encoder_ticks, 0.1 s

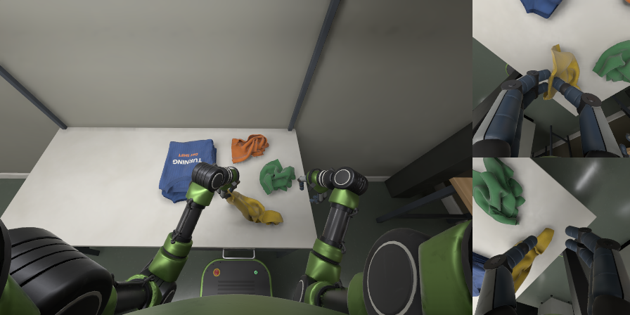R joints 24 -10 123 35 -92 123, 410 -299 1040, 0 0 -100, -76 -65 0, 44, tips 0 -31 145, 12 30 147, -12 30 147. L joints -26 -7 122 16 -77 157, 412 28 1054, 1 -1 -100, 64 -77 1, 1, tips 0 8 145, 12 -9 147, -12 -10 147. Torso joints 803. Base. Head 0 57. Camera 102 -1 1795, 54 0 -84, 0 -100 0
2322,1930,3444,2450,1004,3452,44,0,-31,145,12,30,147,-12,30,147,1757,1963,3439,2233,1166,3833,1,0,8,145,12,-9,147,-12,-10,147,803,0,0,2048,2048,2700

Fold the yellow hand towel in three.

2322,1929,3444,2450,1004,3452,44,0,-31,145,12,29,146,-12,30,147,1780,1991,3505,2226,1077,3863,0,0,-22,127,12,14,135,-12,15,134,803,0,0,2048,2048,2700
